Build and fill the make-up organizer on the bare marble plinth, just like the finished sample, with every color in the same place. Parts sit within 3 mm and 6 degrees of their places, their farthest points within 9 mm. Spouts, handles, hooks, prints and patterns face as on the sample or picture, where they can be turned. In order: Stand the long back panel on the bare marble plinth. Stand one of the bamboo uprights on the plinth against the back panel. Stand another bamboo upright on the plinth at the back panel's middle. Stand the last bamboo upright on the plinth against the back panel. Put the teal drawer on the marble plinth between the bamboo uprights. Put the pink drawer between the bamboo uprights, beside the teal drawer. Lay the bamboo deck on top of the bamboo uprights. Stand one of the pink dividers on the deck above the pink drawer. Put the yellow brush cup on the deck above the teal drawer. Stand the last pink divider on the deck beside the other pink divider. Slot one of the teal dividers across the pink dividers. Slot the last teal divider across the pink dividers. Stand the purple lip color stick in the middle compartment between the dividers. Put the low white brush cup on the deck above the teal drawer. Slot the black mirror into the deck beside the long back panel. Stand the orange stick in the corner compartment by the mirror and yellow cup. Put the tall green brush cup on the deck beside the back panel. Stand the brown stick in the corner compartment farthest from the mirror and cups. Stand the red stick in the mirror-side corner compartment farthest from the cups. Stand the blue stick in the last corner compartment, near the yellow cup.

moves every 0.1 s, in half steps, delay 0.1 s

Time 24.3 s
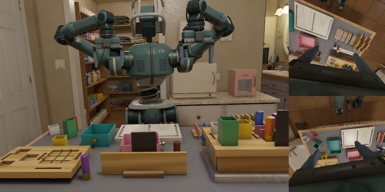C511 R457512503499600500600501505110e395469542 L552510469500600500600500506110e601468526

hold
B500499504
B501498514
B502496528
B503493542
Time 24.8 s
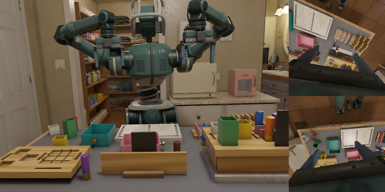C511 R460512500499600500600501509110e396469537 L556510471500600499600500509110e603468529

B504491554
B505490564
B505489571
B506489576
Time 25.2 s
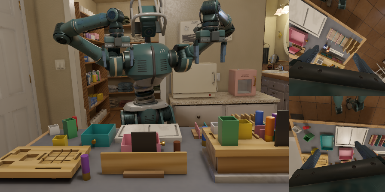C511 R471512492499600500597501524110e401468522 L571510477500600499597500524110e607468540

B506489577
B506489574
B505489569
B504490563
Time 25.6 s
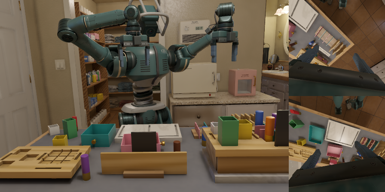C511 R493512483499600500588501547110e419468492 L592510493500600499588500547110e613468565

B504492553
B503494541
B502496527
B501498513
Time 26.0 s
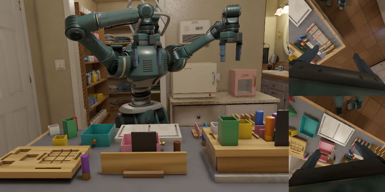C511 R504512480499600500582501557110e429468481 L601510502500600500582500558110e613468575

hold
hold
hold
hold
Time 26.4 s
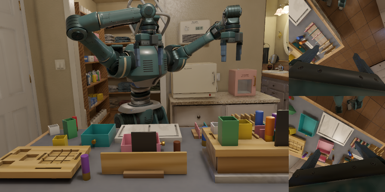C511 R505512480499600500581501558110e431468479 L602510503500600500581500559110e613468577

R497506485500512500460
R494514469500524500460
R491520458500532500460
R491522454500536500460
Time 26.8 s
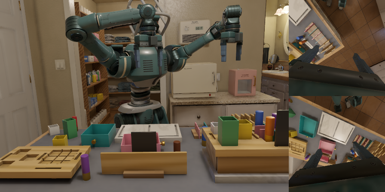C511 R503514475499600500589501546090e430470479 L602510503500600500581500559110e613468577

R490524451500538500460
R491524450500540500460
R491524450500540500460e496506500
R490524451500538500465
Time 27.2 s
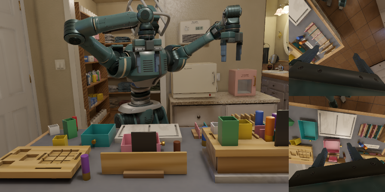C511 R501519464499600500598501518054e429473478 L602510503500600500581500559110e613468577

R490522451500538500500
R491522450500538500500
R491524450500540500500
R490524451498540499500
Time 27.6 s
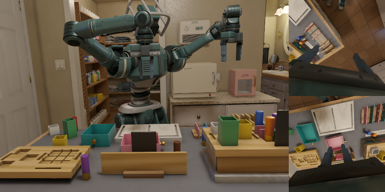C511 R499524454499600501600501490028e429475477 L602510503500600500581500559110e613468577

R490522451498538499500
R490522451500538500500
R491522450500538500500e507502495
R491524450500538500500e510500494
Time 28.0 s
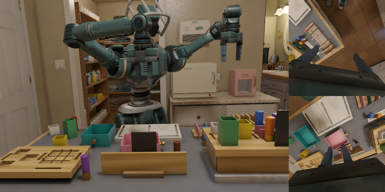C511 R497528445500600501594501466028e429477476 L602510503500600500581500559110e613468577

R490522451500538500500e509508491
R490524451500540500500e509522487
R491524450498540499500
R491524450498538499500
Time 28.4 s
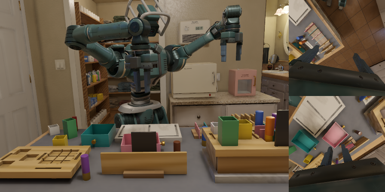C511 R495534433500600501578500437028e432480473 L602510503500600500581500559110e613468577

R490522451500538500500
R490524451500538500500
R493524450500538500500
R491524450500540500500
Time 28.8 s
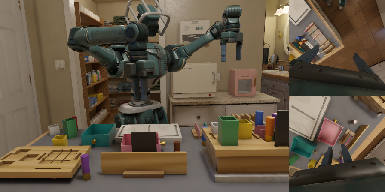C511 R493538424500600500560500420028e435481472 L602510503500600500581500559110e613468577

R490522451500540500500
R490522451498538499500e521522486
R491524450500538500500
R491524450500538500500
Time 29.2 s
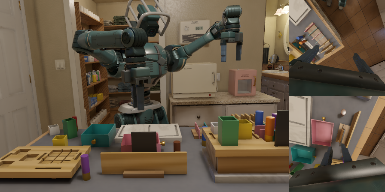C511 R491544412500600501532501405028e441486468 L602510503500600500581500559110e613468577

R493522450500538500500
R490524451500538500500
R490536451500538500500
R491550454497536501500
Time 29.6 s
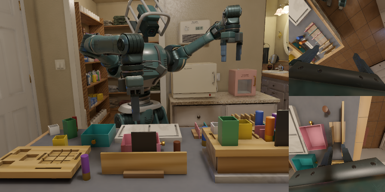C511 R489550402500600501504501400028e450490465 L602510503500600500581500559110e613468577

R494568469497524501500
R497578485500512500500
R498562495
R501536498
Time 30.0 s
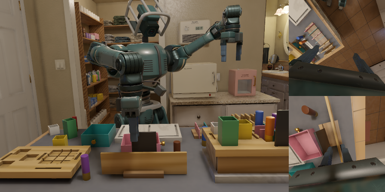C511 R488563398500600501492501400028e455497464 L602510503500600500581500559110e613468577

hold
R500504500
R500500500
hold
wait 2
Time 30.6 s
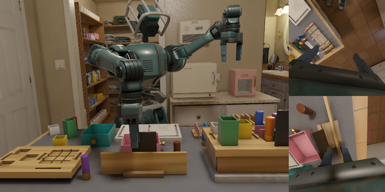C511 R488566397500600500492500400028e455499464 L602510503500600500581500559110e613468577

hold
R497512501499500502500
R495526502
R495540502499500502500
R497544501
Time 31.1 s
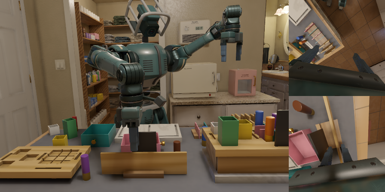C511 R487570398499600500492500400028e455501464 L602510503500600500581500559110e613468577

R500540500
R503530499
R503520499
R500510500
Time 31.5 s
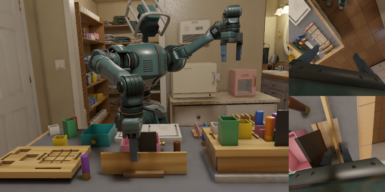C511 R487577398499600500493500400028e456504463 L602510503500600500581500559110e613468577

hold
hold
R500500500500500500472
hold
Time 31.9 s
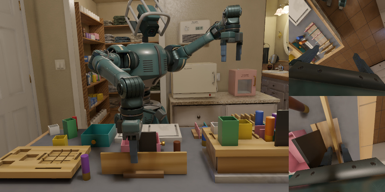C511 R487578398499600500493500400026e456505463 L602510503500600500581500559110e613468577

hold
hold
hold
hold
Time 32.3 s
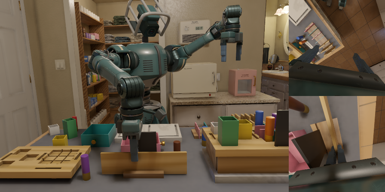C511 R487578398499600500493500400007e456505463 L602510503500600500581500559110e613468577

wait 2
R502474501
R502444501
R501412503
R499396506
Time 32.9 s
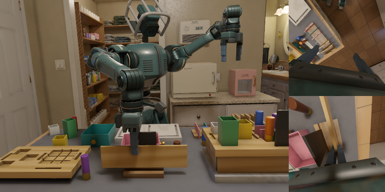C511 R488567398499600500493499400007e454499464 L602510503500600500581500559110e613468577

R501392519e476438510
R503398536
R504418564
R505446587502500501500
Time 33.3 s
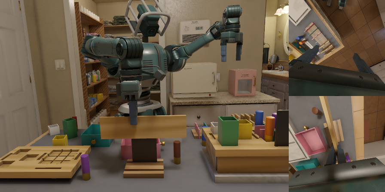C511 R488548403499600499492499400007e449490466 L602510503500600500581500559110e613468577

R507482600
R508512605502500501500
R508534607
R507542604502500501500e448524515
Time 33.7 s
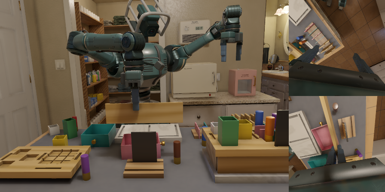C511 R490546424498600499492499400007e434485471 L602510503500600500581500559110e613468577

R508544602
R508544602502500501500
R509546601
R507550595502500501500
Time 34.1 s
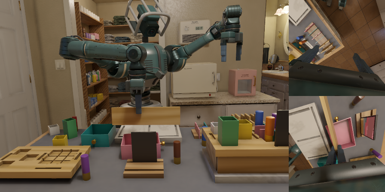C511 R492556448498600499492499400007e423490474 L602510503500600500581500559110e613468577

R505556578
R503558557
R503546531e500522496
R502530513
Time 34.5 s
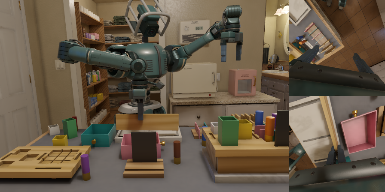C511 R492567461497600500493500400007e422494474 L602510503500600500581500559110e613468577

hold
hold
hold
R498500499
hold
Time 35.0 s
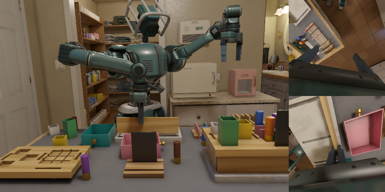C511 R493569461498600500493500400007e422495474 L602510503500600500581500559110e613468577

R500500500
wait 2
R501506503
R502512505
R500514504
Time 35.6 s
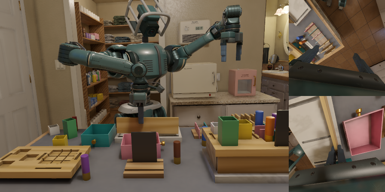C511 R493570462498600500493500400007e422495473 L602510503500600500581500559110e613468577

R499512502
R500510500
R500508500
R503508499
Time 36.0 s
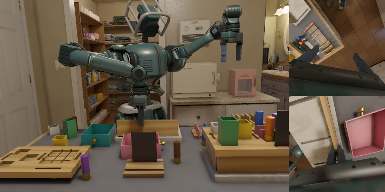C511 R493573462498600500493500400007e423496473 L602510503500600500581500559110e613468577

R504506500
R504508500
R502510501499500497500
R500512500
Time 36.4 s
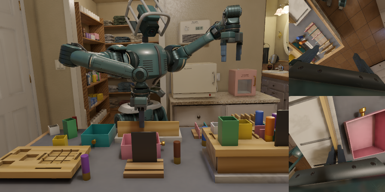C511 R493574462498600500493500400007e423497473 L602510503500600500581500559110e613468577

R498512499500500496500
R498510499
R500508500
hold
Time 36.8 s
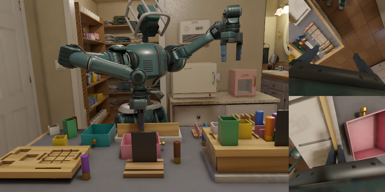C511 R493576462500600500493500400007e422497473 L602510503500600500581500559110e613468577

hold
hold
R500520500
R500530500
hold
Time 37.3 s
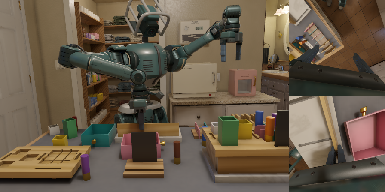C511 R493576462500600499493499400007e423498473 L602510504500600499581500559110e613468577

hold
R497516501
R497504501
R497502501
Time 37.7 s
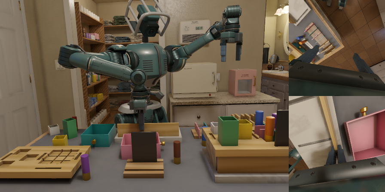C511 R493576462501600500493500400007e422498473 L602511503500600500581500559110e613469577

R497502501501500503512
hold
R500500500
hold
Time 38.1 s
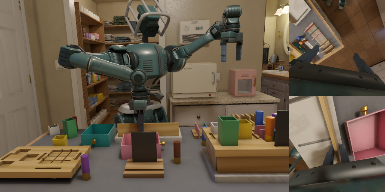C511 R493577462499600500493500400019e423498473 L602510503500600500581500559110e613468577

hold
R500500500
hold
hold
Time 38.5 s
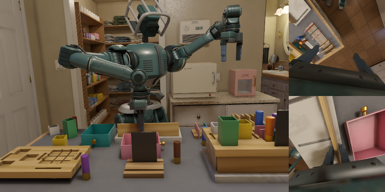C511 R493577462499600500493500400019e423498473 L602510503500600500581500559110e613468577

hold
hold
hold
hold
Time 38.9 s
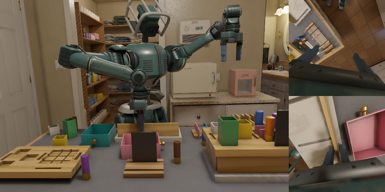C511 R493577462499600500493500400019e423498473 L602510503500600500581500559110e613468577

hold
hold
hold
hold
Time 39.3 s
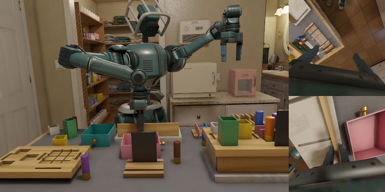C511 R493577462499600500493500400019e423498473 L602510503500600500581500559110e613468577

hold
hold
R500470500
R500442500
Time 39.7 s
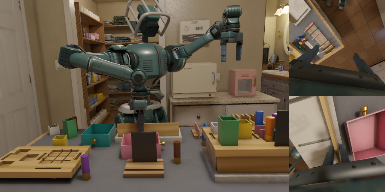C511 R493575462499600500493500400019e422497473 L602510503500600500581500559110e613468577

R500432500
R499442502e489482508
R499464502500500500500e493488505
Re499492502
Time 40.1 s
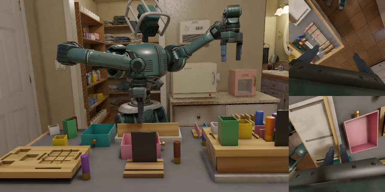C511 R493563462500600500492500400019e420494475 L602510503500600500581500559110e613468577

hold
R501500498
hold
hold
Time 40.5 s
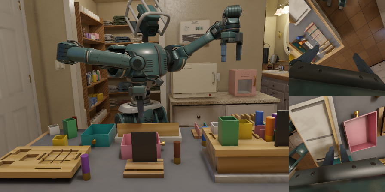C511 R493562462500600500492500400019e420494475 L602510503500600500581500559110e613468577

hold
B500500498
B500499489
B499497476
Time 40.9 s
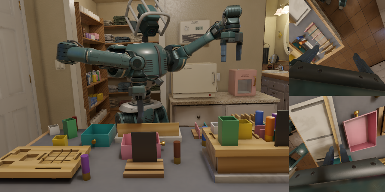C511 R491562462499600500491500400019e419494476 L601510502500600500582500558110e613468576

B498496461
B497494449
B497493438
B497493431
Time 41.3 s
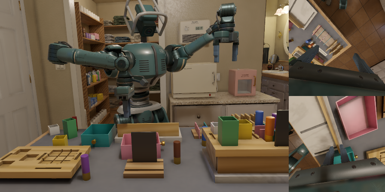C511 R475562463499600500480500402019e408494483 L589510490500600500588500548110e610468565

B497493426
B497492424
B496492425
B496492430
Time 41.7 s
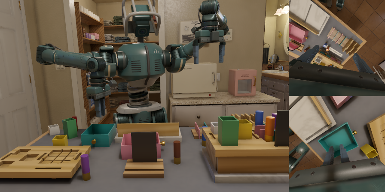C511 R442563472500600500457500410019e379494510 L559510470500600500597500525110e596468535

B497493437
B498494447
B498496459
B499497473
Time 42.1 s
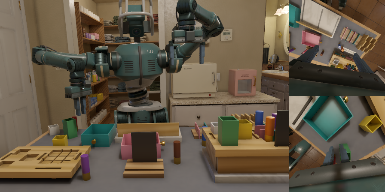C511 R422563482500600500443500418019e366494530 L537510461500600500600500509110e584468520

B500499487
hold
hold
hold
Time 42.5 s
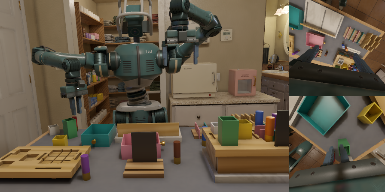C511 R420563483500600500441500419019e365494533 L535510460500600500600500507110e582468518

hold
hold
hold
L508506502500490500460
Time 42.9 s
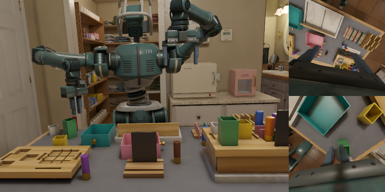C511 R420563484500600500441500419019e365494533 L534510461500600500600500507110e582468518

L516512503500478500460
L524516503500468500460
L526518503500464500460
L526520505500462500460
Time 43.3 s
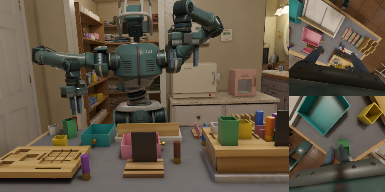C511 R420563484500600500441500419019e365494533 L538513461500600499597500524086e585469519

L528520504500462500460
L528520504500462500460
L528520504500462500465
L526520505500462500500e517500513
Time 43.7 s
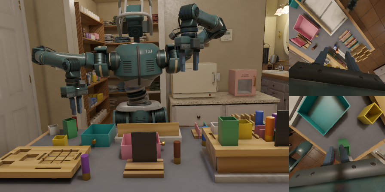C511 R420563484500600500441500419019e365494533 L544517462500600499587500550050e589470521

L526520503500462500500e515500513
L526520505502462500500e515502511
L526520505500462500500
L526518505500464500500
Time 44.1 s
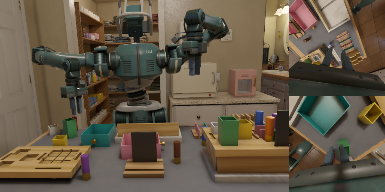C511 R420562484500600500441500419019e365494533 L550522463500600500567500574028e594471524

L528520504500464500500
L528520502500462500500
L528520502500462500500
L526520505500462500500
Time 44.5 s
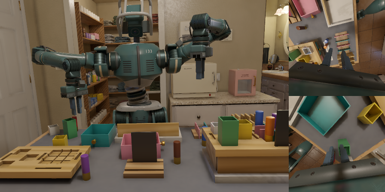C511 R420563484500600500441500419019e365494533 L556526463500600500544500590028e598473527

L526520505500462500500
L526520505500462500500
L528520504502464500500e511500511
L528520504502464500500
